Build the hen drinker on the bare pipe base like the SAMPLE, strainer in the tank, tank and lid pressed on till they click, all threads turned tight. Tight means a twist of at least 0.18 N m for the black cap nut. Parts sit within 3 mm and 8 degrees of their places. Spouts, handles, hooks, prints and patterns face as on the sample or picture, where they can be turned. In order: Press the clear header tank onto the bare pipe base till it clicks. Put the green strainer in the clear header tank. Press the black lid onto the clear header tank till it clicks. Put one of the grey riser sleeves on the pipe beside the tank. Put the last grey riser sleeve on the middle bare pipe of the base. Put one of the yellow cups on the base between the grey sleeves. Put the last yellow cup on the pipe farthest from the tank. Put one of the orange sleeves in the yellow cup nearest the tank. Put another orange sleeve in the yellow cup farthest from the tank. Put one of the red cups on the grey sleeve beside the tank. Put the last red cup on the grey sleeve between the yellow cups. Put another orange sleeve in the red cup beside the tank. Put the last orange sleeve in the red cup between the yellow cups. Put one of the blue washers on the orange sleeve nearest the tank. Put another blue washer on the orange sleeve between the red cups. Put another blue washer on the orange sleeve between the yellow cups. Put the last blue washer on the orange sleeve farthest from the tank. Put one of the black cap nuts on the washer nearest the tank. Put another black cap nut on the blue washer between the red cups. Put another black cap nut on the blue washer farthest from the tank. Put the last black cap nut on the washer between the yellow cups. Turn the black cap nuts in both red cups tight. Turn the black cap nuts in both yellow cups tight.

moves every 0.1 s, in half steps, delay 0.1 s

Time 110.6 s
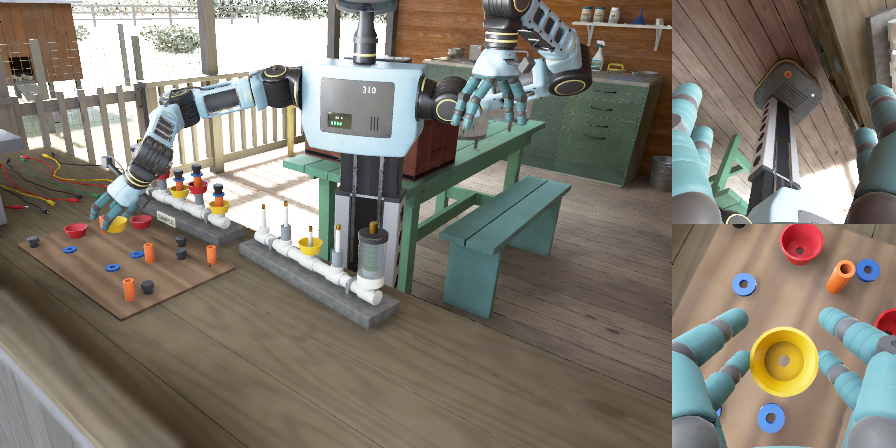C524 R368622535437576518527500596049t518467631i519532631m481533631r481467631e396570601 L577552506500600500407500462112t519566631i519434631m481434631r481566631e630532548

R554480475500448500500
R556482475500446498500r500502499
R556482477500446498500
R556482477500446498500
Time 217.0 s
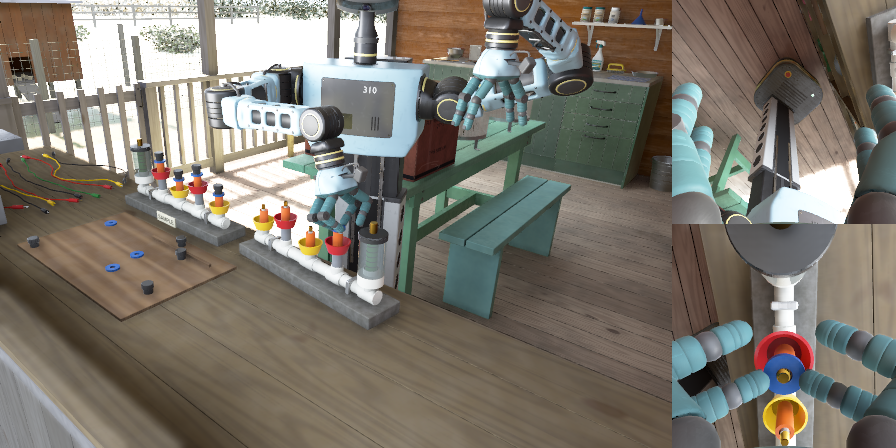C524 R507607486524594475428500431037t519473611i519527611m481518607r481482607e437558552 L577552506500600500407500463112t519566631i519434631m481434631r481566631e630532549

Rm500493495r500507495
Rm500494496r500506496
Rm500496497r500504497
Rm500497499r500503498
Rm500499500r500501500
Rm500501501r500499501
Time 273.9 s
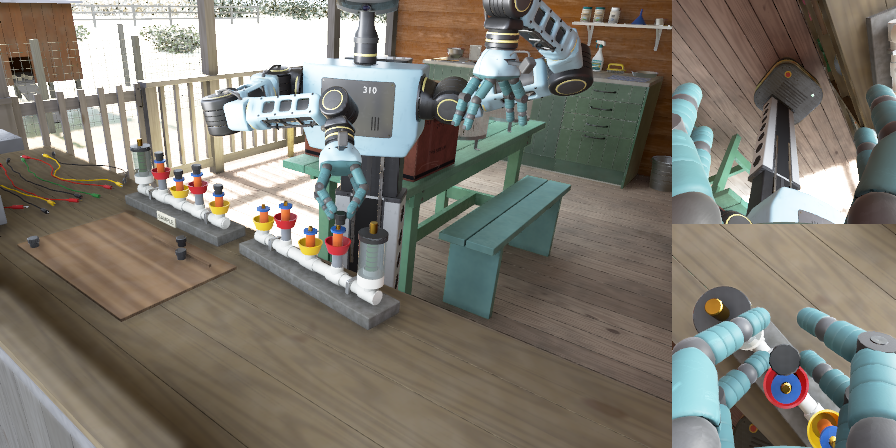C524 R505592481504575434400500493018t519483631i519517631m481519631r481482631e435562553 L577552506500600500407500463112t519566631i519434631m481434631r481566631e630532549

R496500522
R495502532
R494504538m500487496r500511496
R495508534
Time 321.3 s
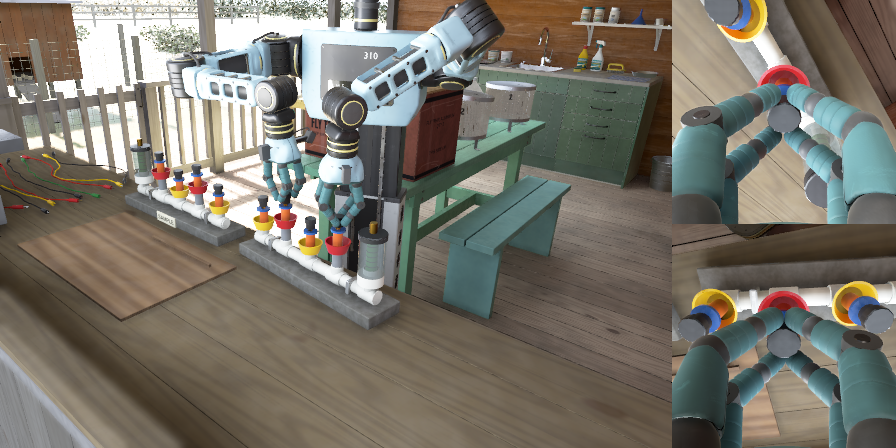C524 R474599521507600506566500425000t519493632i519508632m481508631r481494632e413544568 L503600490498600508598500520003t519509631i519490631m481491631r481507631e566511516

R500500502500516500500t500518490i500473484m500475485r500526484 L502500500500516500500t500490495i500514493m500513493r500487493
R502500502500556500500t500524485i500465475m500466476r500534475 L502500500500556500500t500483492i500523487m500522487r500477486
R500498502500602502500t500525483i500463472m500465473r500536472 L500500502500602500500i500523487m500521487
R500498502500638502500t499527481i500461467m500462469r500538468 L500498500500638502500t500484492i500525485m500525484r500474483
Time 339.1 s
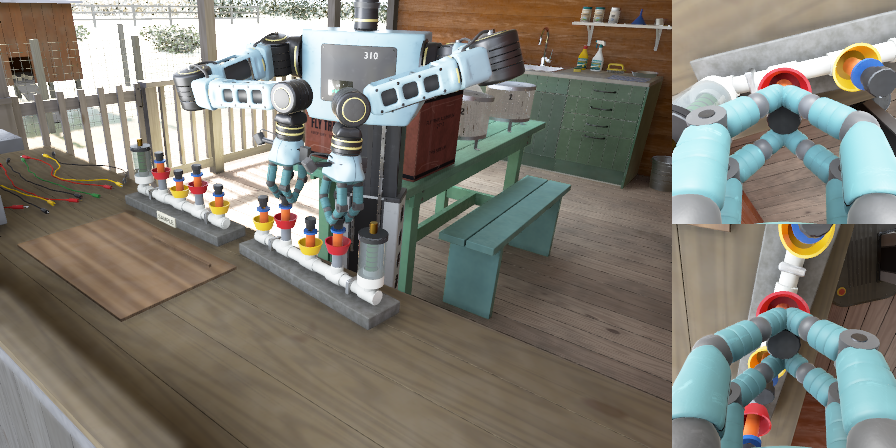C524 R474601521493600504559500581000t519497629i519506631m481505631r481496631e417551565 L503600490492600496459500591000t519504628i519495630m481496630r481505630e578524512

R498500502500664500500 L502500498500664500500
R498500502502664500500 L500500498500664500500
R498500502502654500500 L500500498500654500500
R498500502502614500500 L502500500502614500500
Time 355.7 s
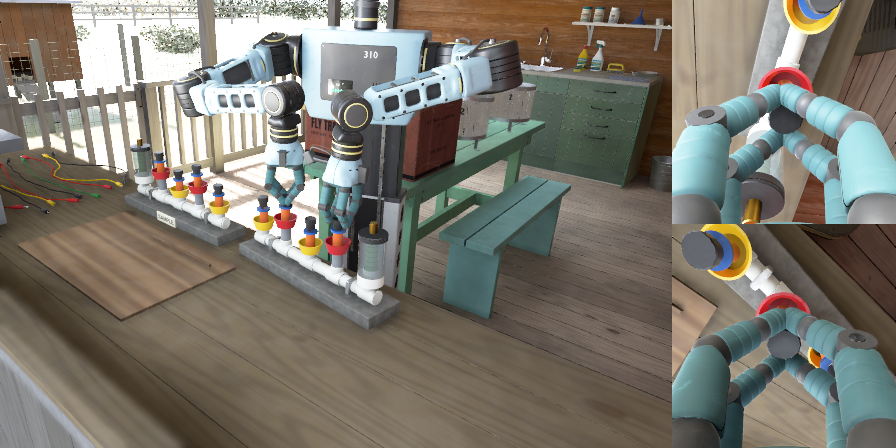C524 R474601521500600508600500500000t519496629i519505631m481505630r481496630e417554567 L503601490493600504549500587000t520503629i519494630m481495630r481504630e578528512

R500498502500534500500 L502500500500534500500
R500500502500562500500 L502500500500564500500
R500500502500562500500 L502500500500564500500
hold
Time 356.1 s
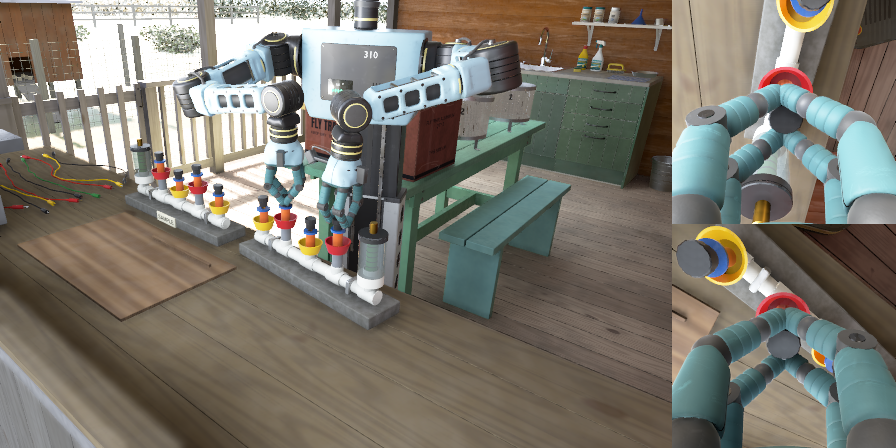C524 R474601521501600508599500486000t519496629i519505631m481505630r481496630e417555568 L503601490493600505560500580000t520503629i519494630m481495630r481504630e578528512

R500498502500518500500
hold
hold
hold
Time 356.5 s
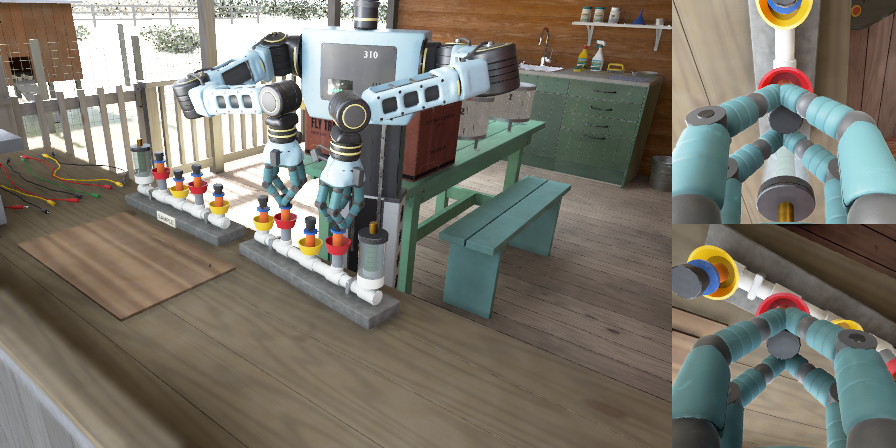C524 R474601521503600508595500469000t519496629i519505631m481505630r481496630e416555568 L503601490494600506574500568000t520503629i519494630m481495630r481504630e577529512

R500498502500496500500i500457460m500459463r500539464 L504498503500496500500t499474481m500539464r500461463
R500498502500486500500t500520487i500466473m500468475r500531476 L504498503502486500500t499482488i500532476m500531476r500470476
R500498502500444500500t500502497i500490492m500491493r500508493 L504498503502444500500t499500498i500510493m500509494r500492493
R500498502500400500500t500488501i500509499m500509500r500489500 L504498503502400500500t499513502i500492500m500490500r500511500e504488501
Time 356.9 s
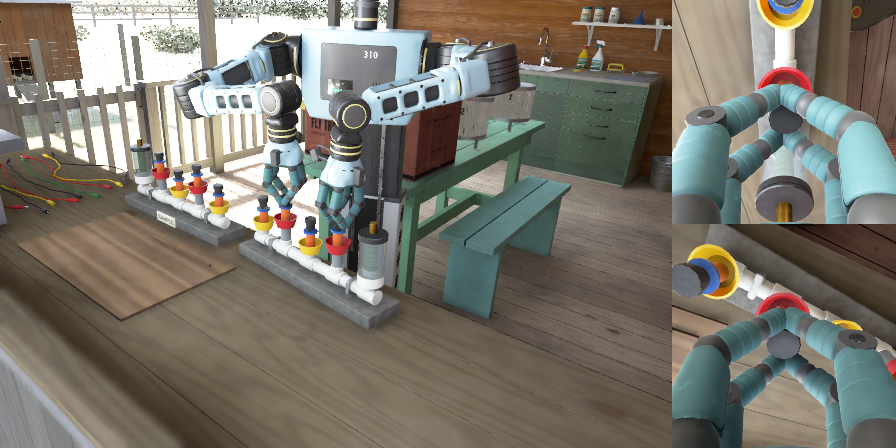C524 R474601521502600508597500476000t519495629i519505631m481506630r481496630e417555568 L503601490494600506568500573000t519504629i519494630m481495630r481505630e578529512

R502498502500364500500t499488502i500512500m500512501r500487501 L504498503500364500500t499513502i500489501m500488501r500512501
R504498503500348500500r500489502 L504498503500346500500r500511502
R504498503500342500500i500507501 L503498505500340500500t500506501
R504500503500340500500t500498500 L501500504500338500500t500502501e493480503
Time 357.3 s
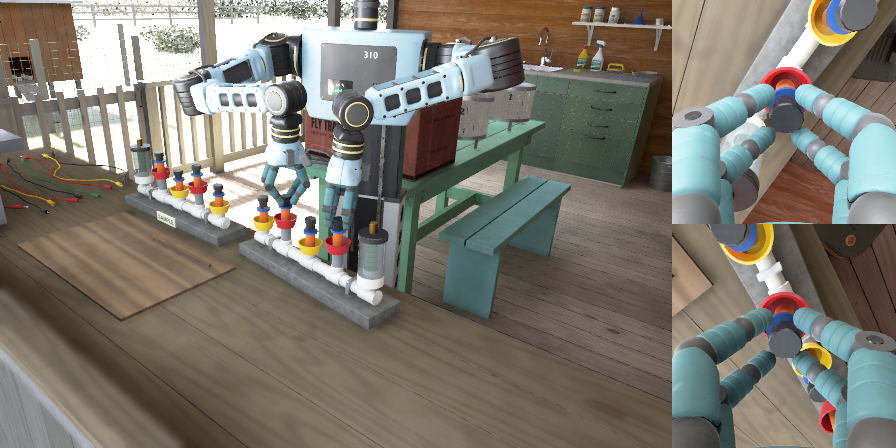C524 R474601521497600507591500541015t518484631i519516631m481515631r481485631e417553567 L503601490492600501509500600015t518516631i519485631m481485631r481515631e579527512

R502500502500338500500i500501500m500501500 L499498504500338500500
R501500504500338500500 L499500506500340500500
R501498504500340500500 L499498504500340500500e477478503
R501498504500340500500 L499500504500340500500
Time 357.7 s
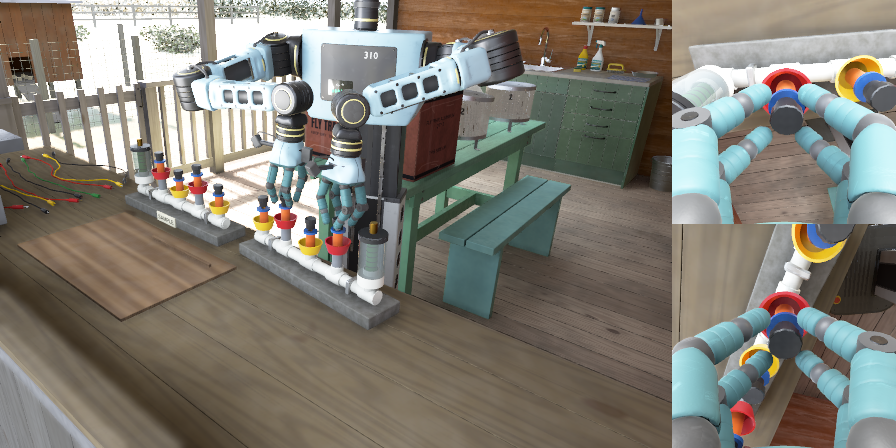C524 R474601521492600501516500599018t518483631i519517631m481517631r481483631e417550566 L504601490495600494422500563018t519517631i519483631m481483631r481517631e577523512

R501498504500340500500 L499498504500338500500
R499498504500338500500 L499498504500338500500
R499500504500338500500e481478514 L500498502500338500500e464486505
R499500504500338498500 L500498502500338500500
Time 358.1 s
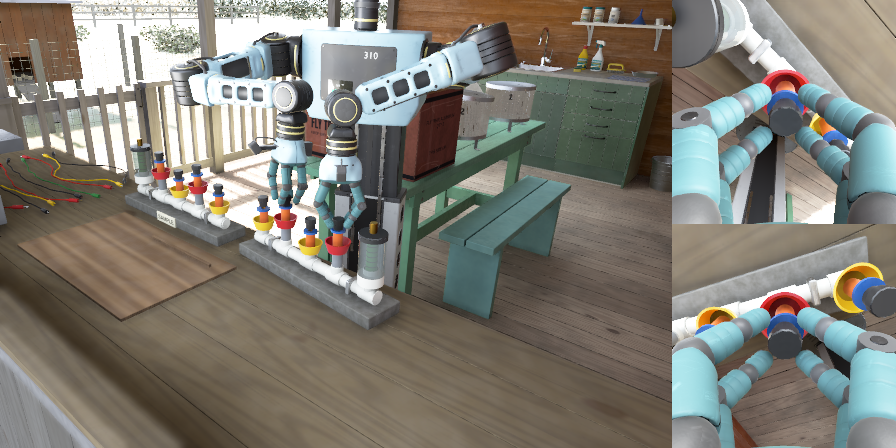C524 R474601521493600495443500582018t518483631i519517631m481517631r481483631e415548567 L503601490501600492400500491018t519517631i519483631m481483631r481517631e574521513

R497498504500340498500 L498498502498340500500
R499498504500340498500 L500498502500340500500
R498498502500340500500 L500498500500340500500
R500500502500340500500 L500498500500338500500
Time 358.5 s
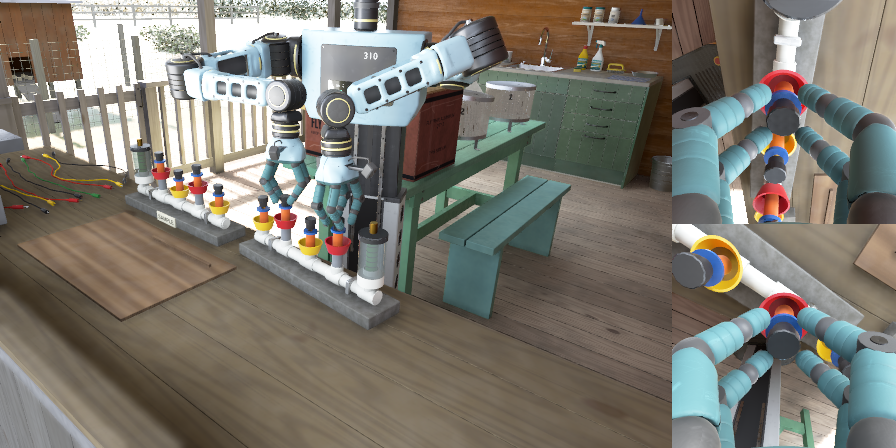C524 R474601521500600492400500509018t518483631i519517631m481517631r481483631e412545569 L503601490506600496444500417018t519517631i519483631m481483631r481517631e569519513

R500498502500340500500 L500500500500338498500e476492505
R500498502500338498500 L502500500500338498500
R500498500500338498500 L502498500500340500500
R500498500500338498500 L502498500500340500500
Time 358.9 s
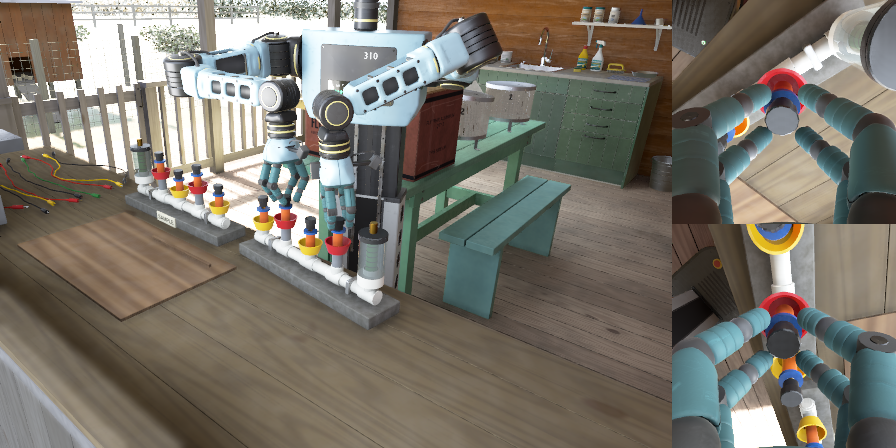C524 R474601521506600495438500422018t518483631i519517631m481517631r481483631e410543571 L503601490508600503538500408018t519517631i519483631m481483631r481517631e565517514

R500498500498338498500 L502498500500340500500
R502498500498340498500 L504498501500340500500
R502500500500340498500 L504500501500340500500
R502500500500348500500 L504500501502346500500
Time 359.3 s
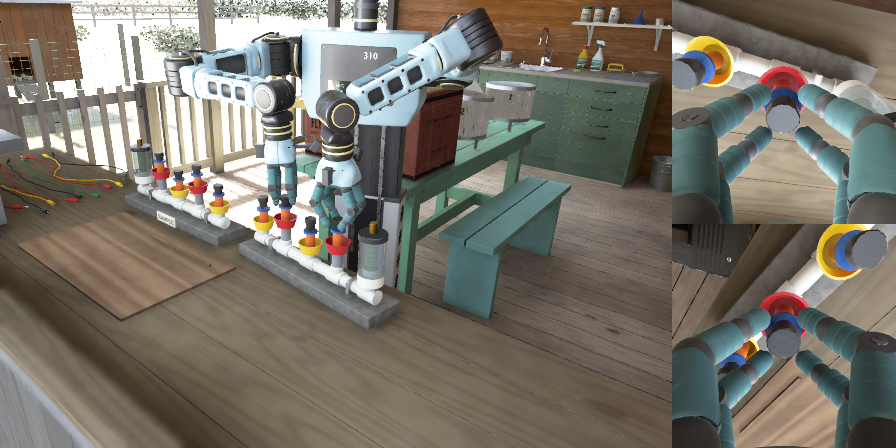C524 R474601521509600501510500400018t518483631i519517631m481517631r481483631e410543571 L503601490503600507592500460018t519517631i519483631m481483631r481517631e566516515

R502500500500388500500e513492484 L504498501502388500500
R502498500500434500500 L502498502502434500500
R502498502 L502498502
hold
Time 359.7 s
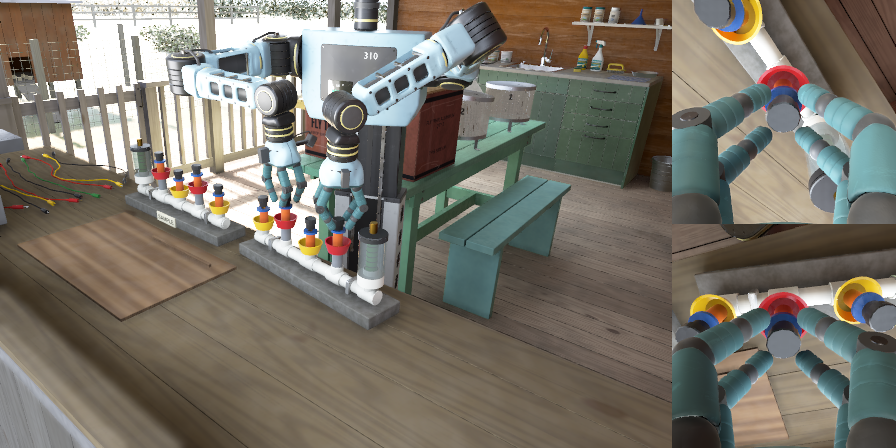C524 R474601521507600505563500423018t518483631i519517631m481517631r481483631e412542568 L503601490498600509598500517018t519517631i519483631m481483631r481517631e567513515

hold
hold
Rt500505500i500495500m500495500r500505500 L502498502500502500500t500494500i500505500m500504500r500495500
R502500502498504500500 L502500502500504500500
Rt500505500i500495500m500495500r500505500 Lt500494499m500505500r500495500
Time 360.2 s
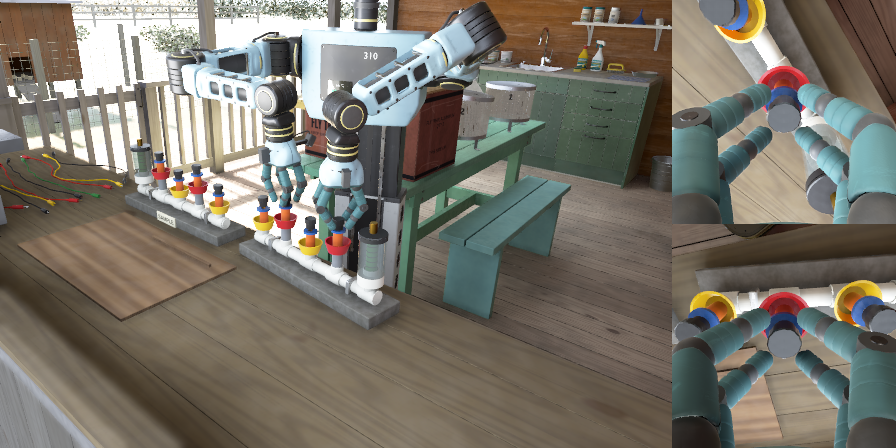C524 R474601521506600506565500424017t518484631i519517631m481516631r481484631e413542568 L503601490498600509598500519016t519516632i519484631m481483631r481516631e567513515

R500500502500504500500t500505500i500495500m500495500r500505500 L502500502498504500500t500494499i500505500m500505500r500495500
R500498502500504500500t500505500i500495500m500495500r500505500 L502498502498504500500t500494500i500505500m500504500r500495500
R502498502500504500500t500505500i500495500m500495500r500505500 L502498502500506500500t500501500i500505500m500505500r500495500
R502498502500506500500t500505500i500495500m500495500r500505500 Lt500502500i500505500m500505500r500495500
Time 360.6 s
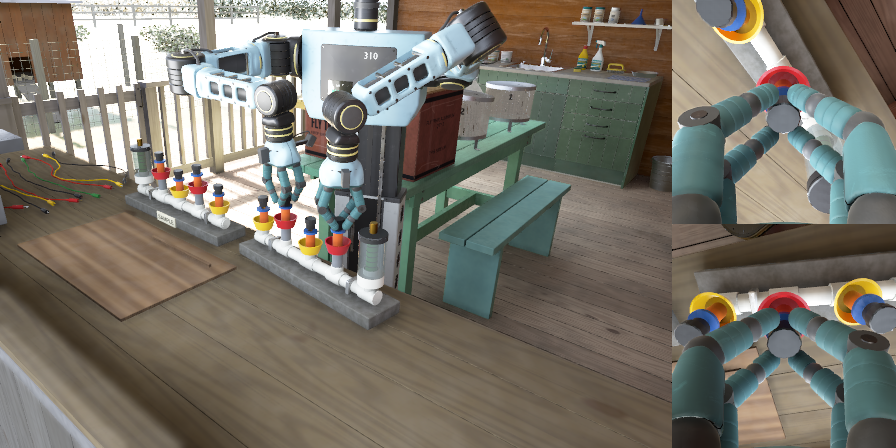C524 R474601521507600505563500423004t518490631i519511631m481510631r481490631e412542568 L503601490499600508598500517004t519509631i519489631m481489631r481510631e567513515

Rt500501500i500498500m500499500r500501500 L502498502500504500500i500506500r500495500
R500500502500506500500t500511495i500484492m500484492r500516492 L502500502500506500500t500499500i500502499m500501500r500499500
R500500502500516500500t500520489i500471482m500472482r500528482 L502500502500516500500t500488495i500516491m500514492r500485492
R500500502500556500500t500524485i500466476m500466476r500534476 L502500502500556500500t500482491i500525485m500523486r500477485
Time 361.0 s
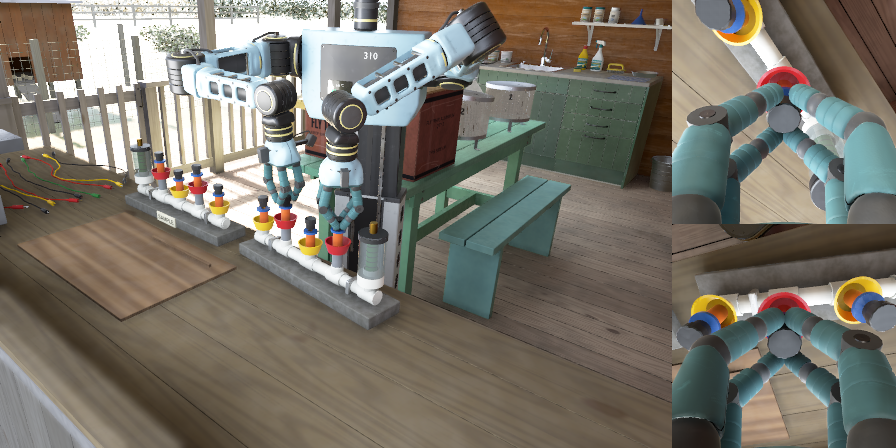C524 R474601521507600505561500421000t519494631i519506631m481506631r481495631e412542569 L503601490499600508599500514002t519510631i519492632m481492631r481506632e567514515

R500498502500602502500t500525483i500464472m500464472r500536472 L502498500500602500500t500483491i500526484m500525485r500475484
R500498502500638502500t500527481i500461467m500461467r500538467 L500498500500638500500t500483491i500528482m500528482r500472481
R500498502500656500500t500529478i500459462m500459462r500540462 L500498500500656500500t500481489i500531478m500531478r500469477
R500500502500664500500 L500498502500662500500t500478486i500535473m500534473r500465472e490514498
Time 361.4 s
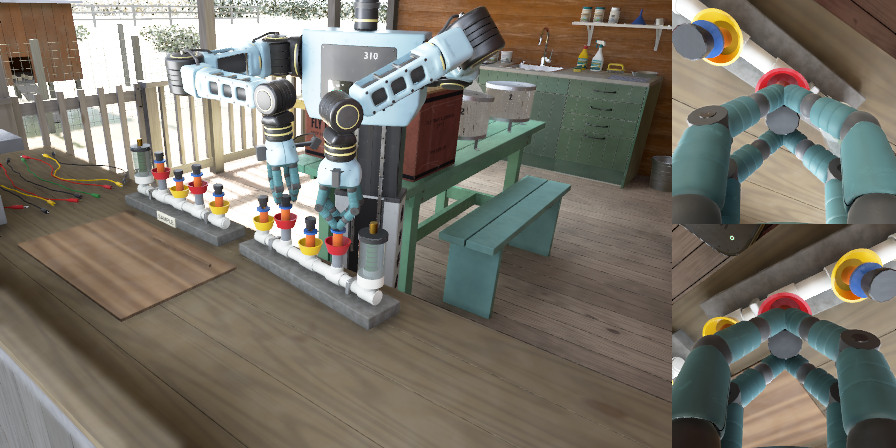C524 R474601521508600501513500401000t519496630i519505630m481505630r481496630e411543570 L503601490503600508592500462000t519505629i519495630m481495630r481504630e566517514

R500500502500666500500 L500498502500664500500t500476484i500538468m500537469r500462468
R502498502500666500500t499528479 L500498502500664500500t500474481i500540463m500540464r500460463
R501498504500666500500 L501498504498664500500
R503498505500664502500 L501500504500664500500
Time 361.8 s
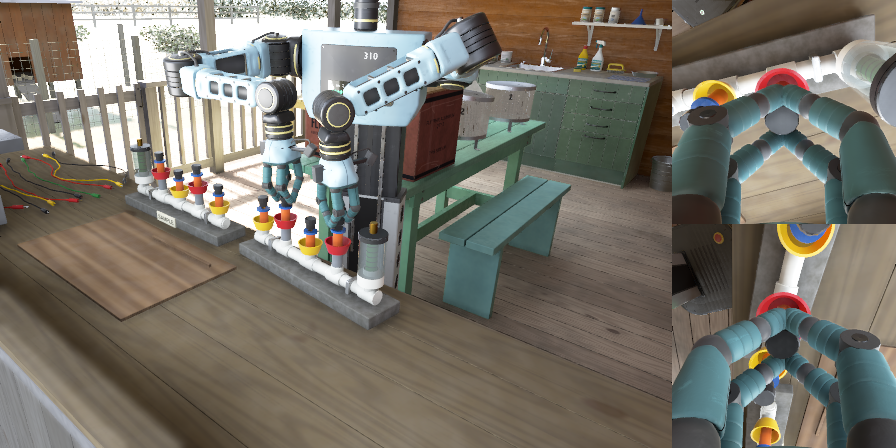C524 R474601521506600494431500428000t519496629i519505630m481505630r481496630e410544571 L503601490508600503529500404000t519504628i519495630m481495630r481504630e566518514

R505500505500666502500t500528479r500540463e511502488 L503500507500664500500
R505500503500666502500 L505500507500664500500
R505500503498666502500 L505500505500666500500e523504497
R504498501498666502500 L505500503500666500500
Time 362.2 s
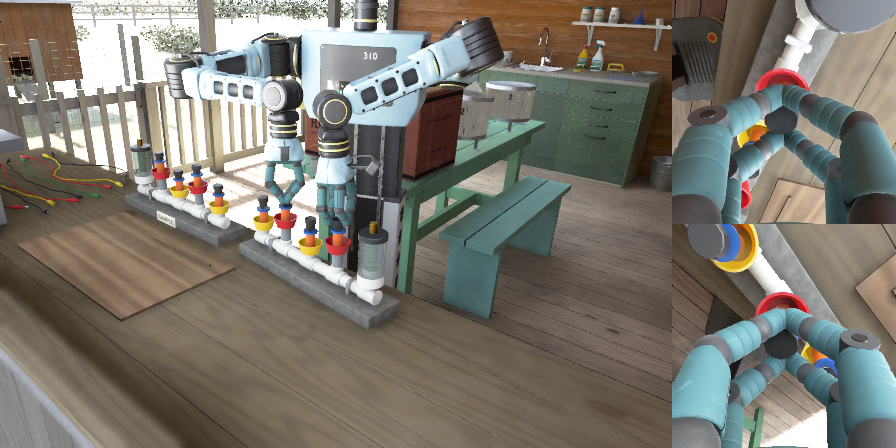C524 R474601521499600492400500509000t519496629i519505630m481505630r481496630e412544569 L503601490507600495443500418000t519504628i519495630m481495630r481504630e569519513

R504498499500664502500 L506500501500666500500
R505500497500664502500 L506500501500664500500
R505500497500664502500 L504500501500664502500t499475482
R503500496500666502500 L504500499500664502500
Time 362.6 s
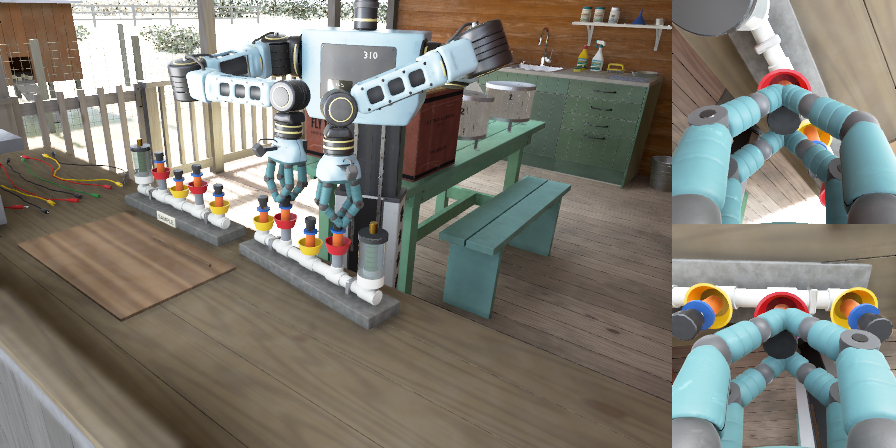C524 R474601521494600495436500577000t519496629i519505630m481505630r481496630e414546567 L503601490502600492402500482000t519504628i519495630m481495630r481504630e572520513

R500500498500666502500 L502500498500664502500e527516497
R498500500500666502500 L502500500498666500500
R498500500500664502500 L502500500498666500500
R500500500500664500500 L500500500500666500500
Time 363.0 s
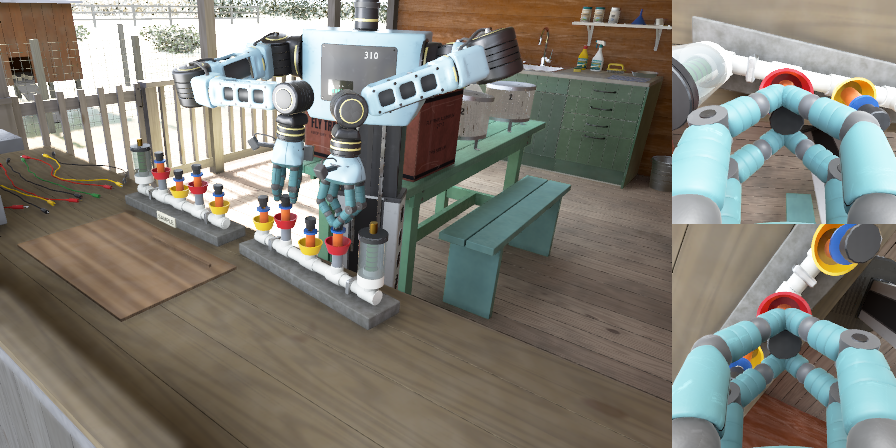C524 R474601521492600503531500595000t519496629i519505630m481505630r481496630e417550565 L504601490494600494432500574000t519504628i519495630m481495630r481504630e578524512

R498500502500664500500 L502500502500666500500t500477484i500538467m500537468r500462466
R500500502500666502500 L502498502500666500500t500476484i500539466m500538467r500461465
R499498504500658502500 L502498502500656502500t500475482i500540463m500539464r500460462e491520496
R502500502500616502500t500526481i500461466m500461466r500538466 L502498500500614502500
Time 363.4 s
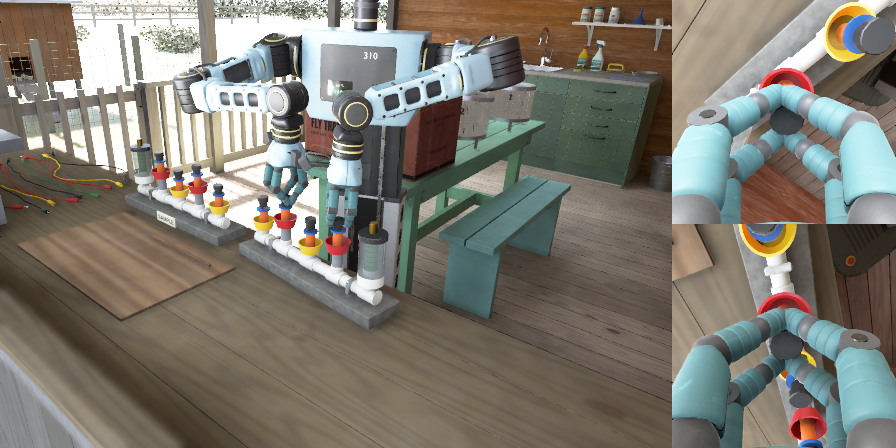C524 R474601521497600508594500535000t519496629i519505630m481505630r481496630e417553566 L503601490492600501516500599000t519504628i519495630m481495630r481504630e579528512

R502498502500566500500t500527481i500460465m500460465 L502500502500568500500
R502500502500528500500t500526481i500461466m500461466
Rt500522486i500467475m500466475r500533475 L504500503500510500500
Rt499523485i500465472m500464472r500534473
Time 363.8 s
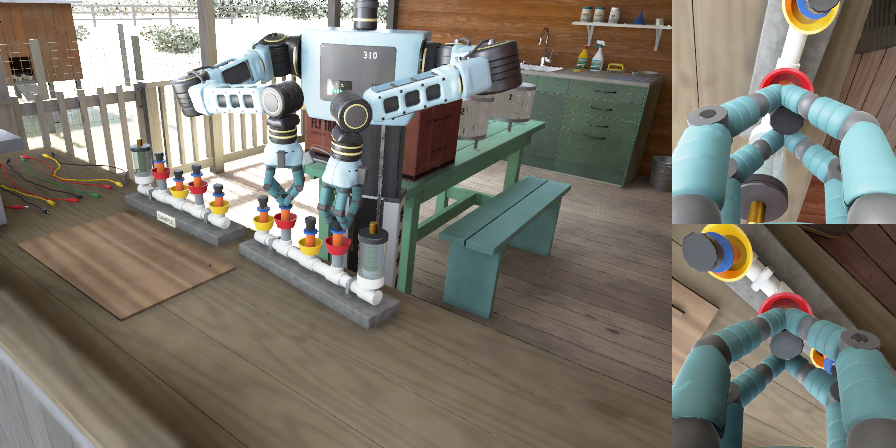C524 R474601521500600508600500497000t519496630i519505630m481505630r481496630e417554567 L503601490493600504552500585000t519504628i519495630m481495630r481504630e578528512

Rt499526482i500462467m500461467r500537468
R502498502500506500500t500528479i500459462m500459462r500540463 L504498503500506500500
R502498500500534500500t500528479 L504498503500534500500
R502498502500564500500 L504500503500562500500
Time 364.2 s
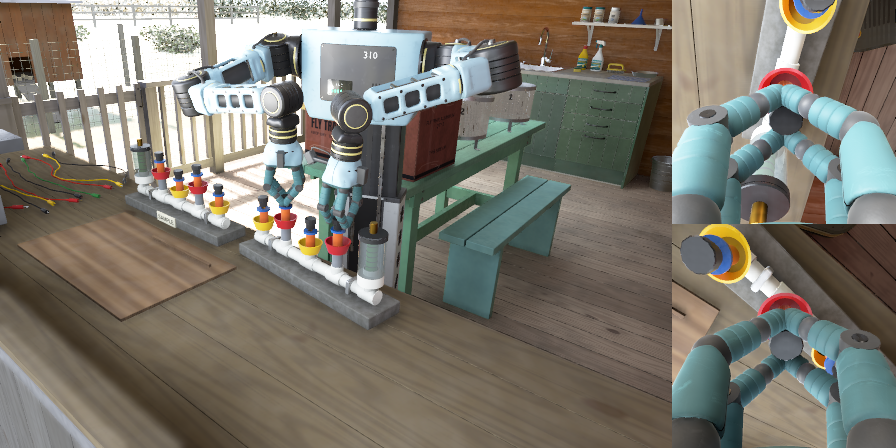C524 R474602521501600508600500495000t519496629i519505630m481505630r481496630e417554567 L503601490493600505553500585000t519504628i519495630m481495630r481504630e578528512

R502498502500562500500 L504500501500560500500
Rt500524484i500464471m500463471r500535471
Rt500520487i500468477m500468477r500531477 L502500500500518500500
Rt500523485i500465472m500464472r500534473 L504498503
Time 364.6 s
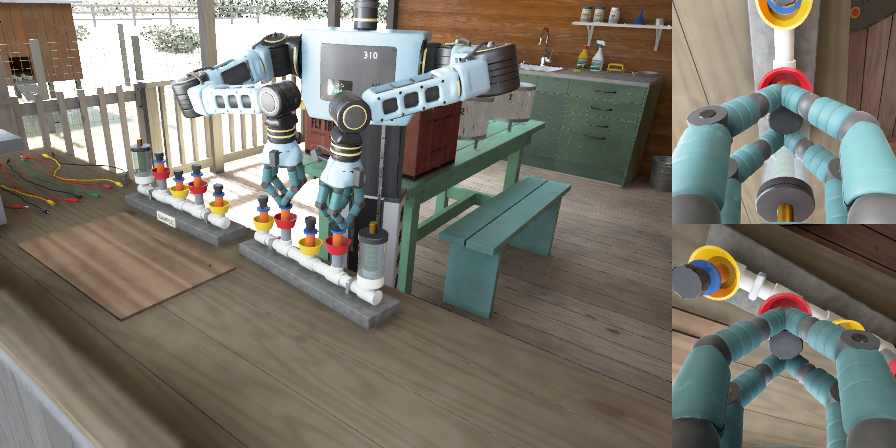C524 R474601521503600508594499466000t519496630i519505630m481505630r481496630e416555568 L503602490494600507575500566000t519504628i519495630m481495630r481504630e577530512

Rt499521487i500468476m500468476r500531477
Rt499522486i500466474m500466474r500533475
Rt499523485i500465473m500465473r500534473 Lt499476483i500540464m500539466r500460464
R502500500500498500500t500514491i500475483m500475483r500523483 L504498501498498500500t499485490i500530477m500528478r500471477
R502500500500494502500t500495499i500499496m500499496r500500497 L504498501498492500500t499504500i500504495m500503496r500497495
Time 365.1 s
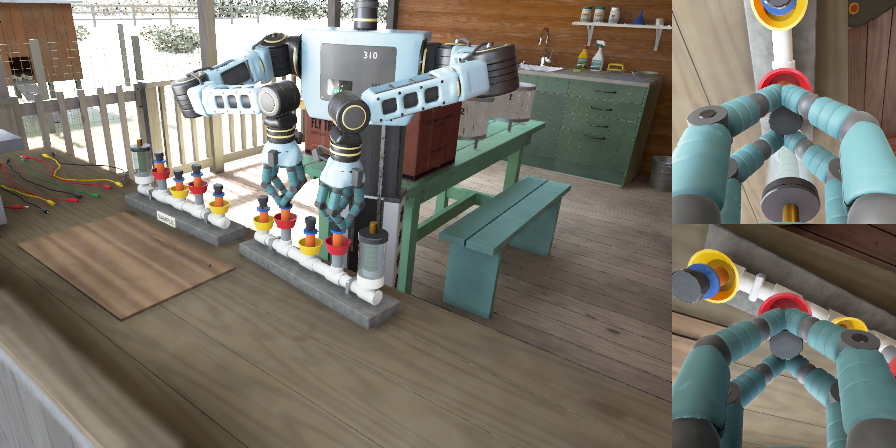C524 R474601521503600508594499465000t519496630i519505630m481505630r481496630e416555568 L503601490494600507577500564000t519504628i519495630m481495630r481504630e577530512

R504500501498474502500t500481501i500517500m500517500r500482501 L504500501498476500500t500519503i500483501m500483501r500518501
R504500503498450502500t500481501i500520501m500519501r500480501 L504498503498454498500t500520503i500481501m500481502r500520501
R504498503496414499500t500485502i500519503r500483502 L504498503496422497500t500517502i500481502e498484502
R504498503494384499500i500510501 L503498505497394495500t500507501
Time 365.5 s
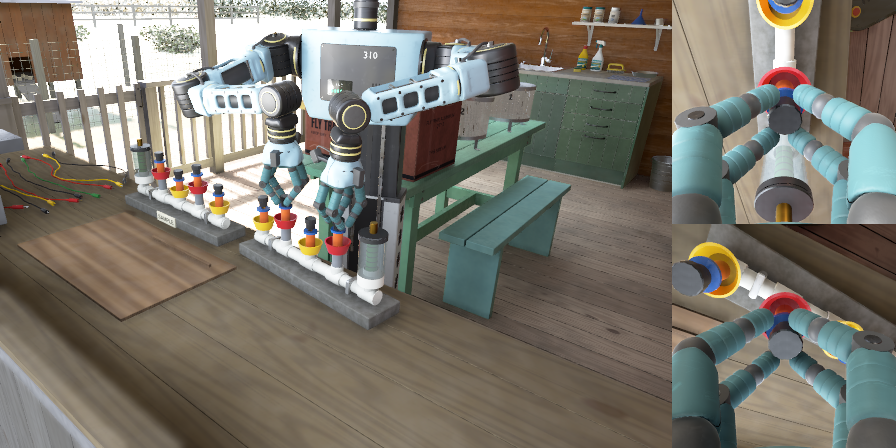C524 R474602521502600507597500476018t519481630i519515630m481516630r481485630e416554568 L503602490494600505570500572017t519518630i519485630m481485630r481515630e577529512

R502498500492364498500 L503498505497376493500i500496500
R504498499493354496500i500501500 L507498508499368494500i500499500m500498500
R511498496493350496500 L512498511500366492500
R519498496493354494500 L516498513500370492500
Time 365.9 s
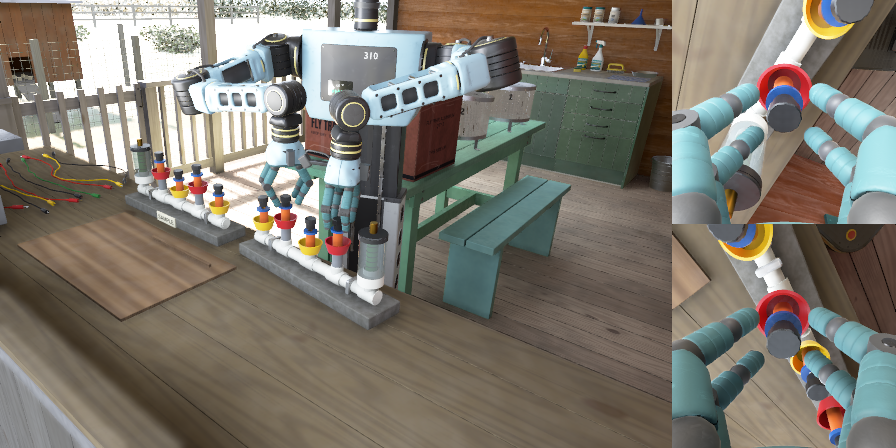C524 R474602521499600504591500542033t519475631i519525631m481524631r481476631e416553567 L504601490496600501516500599034t519525631i519475631m481476631r481525631e577526512

R523498497495378495500 L517498516501390494500e502486502
R523496499497408495500 L517498516501418496500e502486502
R516496499498444498500 L512496513500450498500
hold
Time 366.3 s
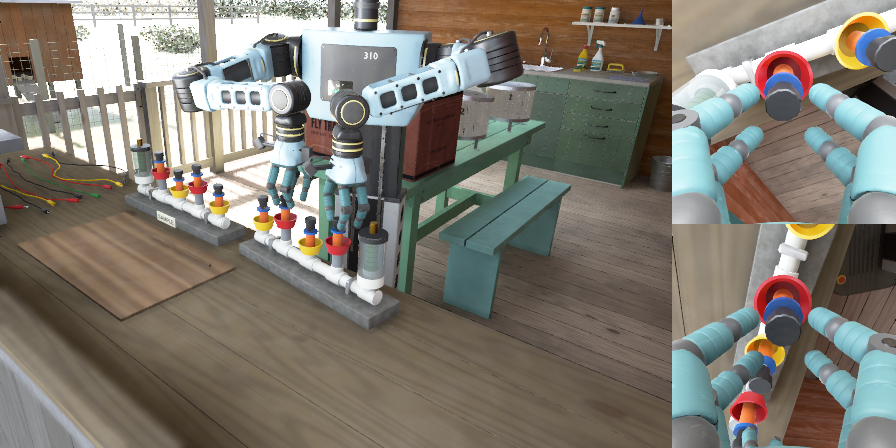C524 R477601520500600500542500591033t519475631i519525631m481525631r481476631e417551566 L506601492499600499455500589034t519525631i519475631m481475631r481525631e578524512

hold
R502500502
hold
hold
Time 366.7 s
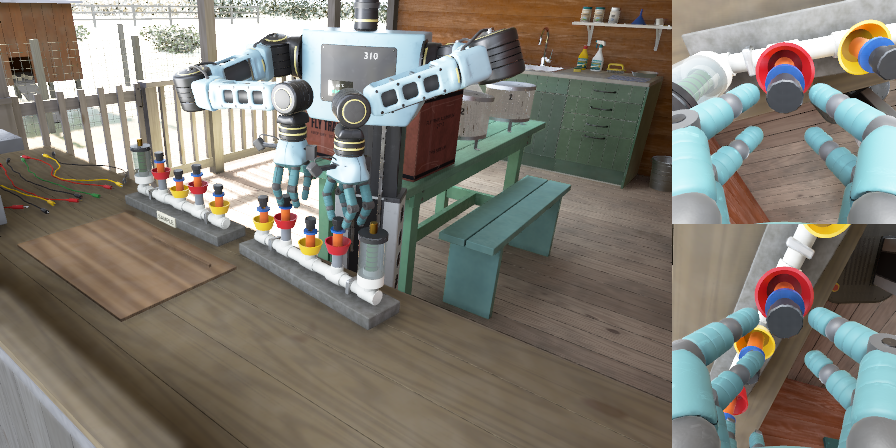C524 R478601519500600500531500595033t519475631i519525631m481525631r481476631e417551566 L507601493500600500445500584034t519525631i519475631m481475631r481525631e578523513

Rt500505500i500495500m500495500r500505500 Lt500494500i500504500m500505500r500496500
hold
Rt500505500i500495500r500505500 Lt500494500i500504500m500505500r500496500
Rt500505500i500495500m500495500r500505500 Lt500494500i500504500m500505500r500496500
Rt500505500i500495500m500496500r500505500 Lt500499499i500504500m500505500r500496500
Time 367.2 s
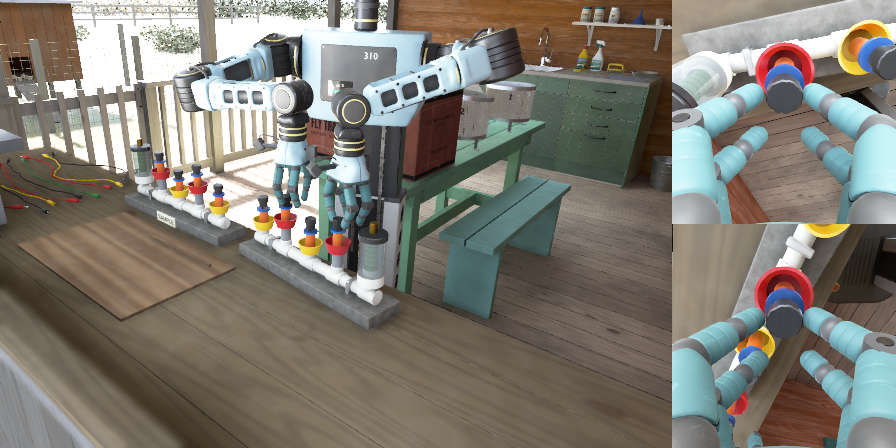C524 R479601519500600500531500595025t519480631i519521631m481520631r481480631e417551566 L507601493500600500446500584025t519520632i519478631m481480631r481521631e578523513

Rt500501500i500500499m500496500r500505500 Li500504500m500505500r500496500
Ri500500499m500496500r500505500 L502500500t500500499i500499500m500505500r500496500
Rm500496500r500505500 Li500499500m500505500r500496500
Rm500496500r500505500 Lt500499500m500505500r500496500
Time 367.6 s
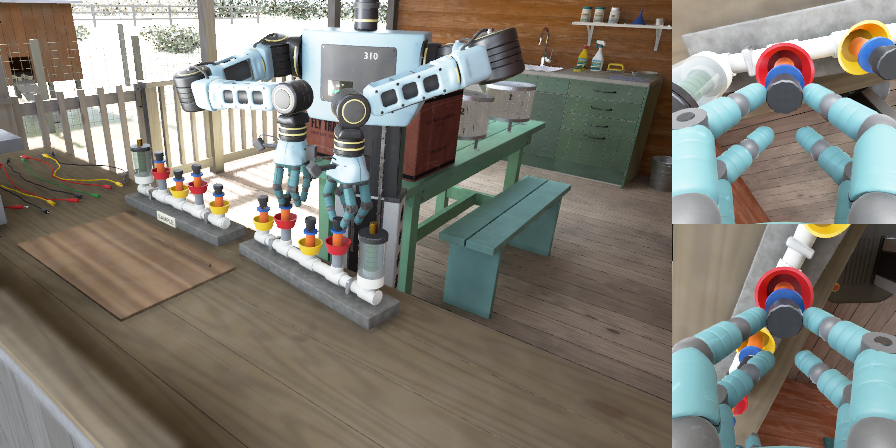C524 R478601519500600500531500595023t519481632i519521631m481516631r481485631e417551566 L507601493500600500446500584023t519520631i519480631m481485631r481517631e578523513

Ri500501500m500496500r500505500 Lm500505500r500496500
Rm500496500r500505500 Lm500505500r500496500
Rm500496500r500505500 Lm500505500r500496500
Rm500496500r500505500 Lm500505500r500501500
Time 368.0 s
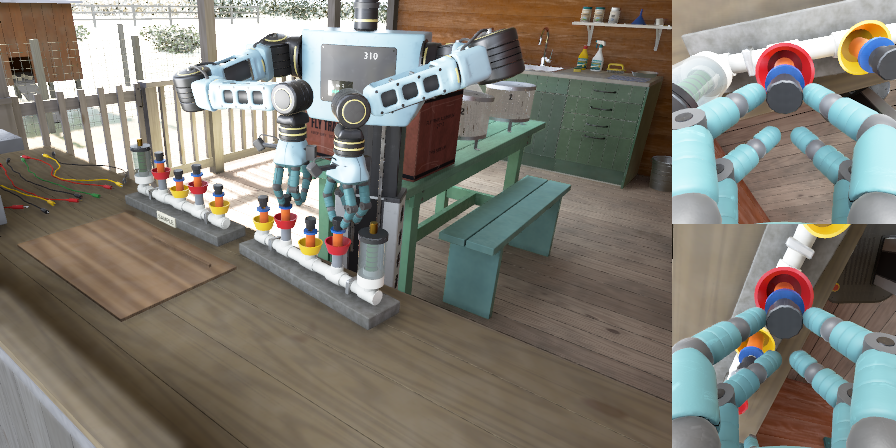C524 R478601519500600500531500595024t519481632i519521631m481511631r481491631e417551566 L507601493500600500446500584025t519520631i519479631m481491631r481513631e578523513

Rm500496500 Lt500487495i500519493m500517491r500484492
Rm500495500 Lt500475488i500536480m500531477r500468479
Rt500507497i500491497m500491496r500509495 Lt500467481i500545468m500538464r500459466
Rt500520491i500472488m500474484r500527483 Lm500536466r500461468
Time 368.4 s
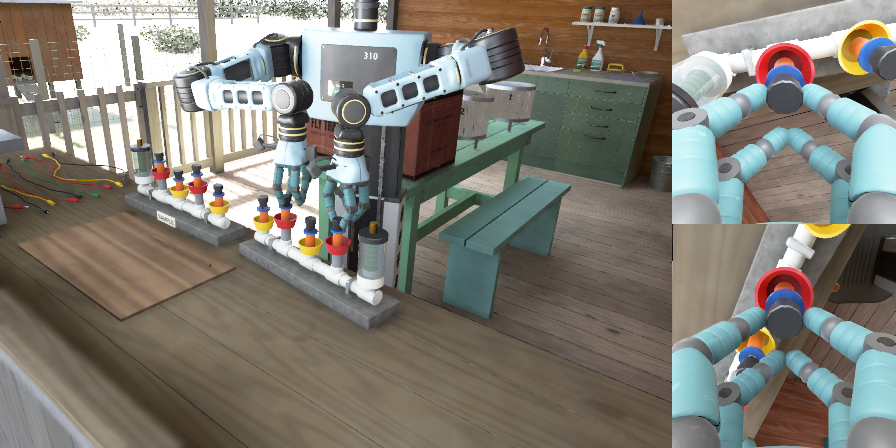C524 R478601519500600500531500595024t519481632i519522631m481508631r481494632e417551566 L507601493500600500446500584019t519518630i519482630m481498629r481508629e578523513

Rt500530483i500458474m500462468r500539466
Rt500532481i500456469m500460463r500541461
R501498504500502500500t500531482 L502498502500500500500
R500498502500514500500r500540462 L502498500500512500500
